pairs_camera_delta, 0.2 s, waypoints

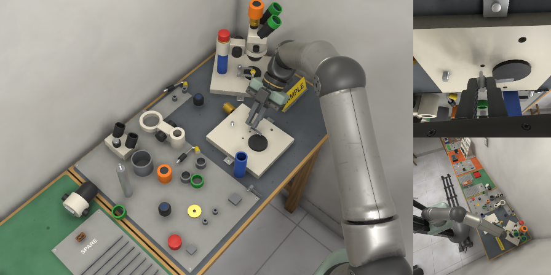R 134 -45 1317, -41 82 40, 77 54 -33, 11. Base. Camera 1118, 1 -56 -83

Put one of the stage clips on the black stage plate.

position x=+1 y=+3 z=+4 rotation rx=-1.6 ry=+1.9 rz=+0.0 grip=-11 | base forward=+0 left=+0 turn_left=+0.0
